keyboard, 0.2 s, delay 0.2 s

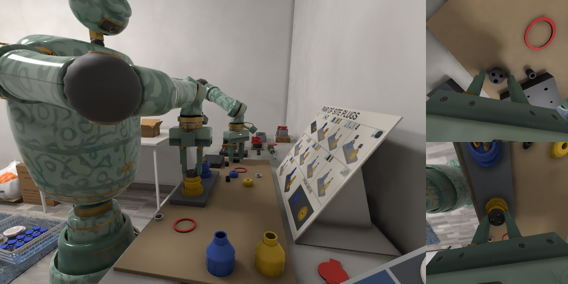R -61 208 568, 0 100 0, 99 0 -13, 32. L 101 272 895, 1 100 0, -83 0 -56, 48. Camera 303, 0 22 98, 100 1 0

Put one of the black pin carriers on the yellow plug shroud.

R> x32
